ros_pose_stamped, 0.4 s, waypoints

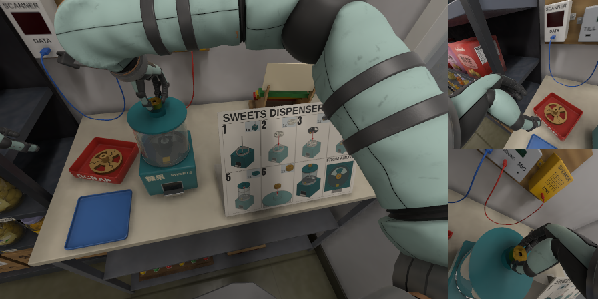R 548 -9 287, 0 0 -100, 79 -62 0, 23, tips 12 22 104, 17 58 105, 3 56 105. L 499 241 279, 40 -41 -82, -70 -71 1, 46, tips 13 -10 105, 18 -68 105, 3 -69 105. Base. Head -19 42. Camera 136 -25 567, 61 -24 -75, -32 -95 4
right_pose: {position: {x: 0.5475, y: -0.0093, z: 0.2869}, orientation: {x: -0.900, y: -0.436, z: 0.001, w: 0.002}}
right_gripper: {position: 0.0231}
right_thumb: {thumb_x: 0.0120, thumb_y: 0.0217, thumb_z: 0.1040}
right_index: {index_x: 0.0174, index_y: 0.0583, index_z: 0.1052}
right_middle: {middle_x: 0.0030, middle_y: 0.0565, middle_z: 0.1047}
left_pose: {position: {x: 0.4993, y: 0.2407, z: 0.2788}, orientation: {x: 0.883, y: -0.362, z: 0.274, w: 0.118}}
left_gripper: {position: 0.0460}
left_thumb: {thumb_x: 0.0128, thumb_y: -0.0098, thumb_z: 0.1046}
left_index: {index_x: 0.0181, index_y: -0.0682, index_z: 0.1055}
left_middle: {middle_x: 0.0032, middle_y: -0.0687, middle_z: 0.1049}
base: {forward: 0.0000, left: 0.0000, turn_left: 0.000}
head: {pan: -0.332, tilt: 0.733}

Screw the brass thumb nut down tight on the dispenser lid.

right_pose: {position: {x: 0.5476, y: -0.0092, z: 0.2869}, orientation: {x: -0.907, y: -0.421, z: 0.002, w: 0.000}}
right_gripper: {position: 0.0081}
right_thumb: {thumb_x: 0.0153, thumb_y: 0.0335, thumb_z: 0.1010}
right_index: {index_x: 0.0171, index_y: 0.0492, index_z: 0.1028}
right_middle: {middle_x: 0.0033, middle_y: 0.0531, middle_z: 0.1037}
left_pose: {position: {x: 0.4996, y: 0.2399, z: 0.2789}, orientation: {x: 0.884, y: -0.363, z: 0.272, w: 0.116}}
left_gripper: {position: 0.0463}
left_thumb: {thumb_x: 0.0126, thumb_y: -0.0096, thumb_z: 0.1045}
left_index: {index_x: 0.0181, index_y: -0.0683, index_z: 0.1054}
left_middle: {middle_x: 0.0033, middle_y: -0.0687, middle_z: 0.1048}
base: {forward: 0.0003, left: -0.0004, turn_left: 0.000}
head: {pan: -0.329, tilt: 0.733}
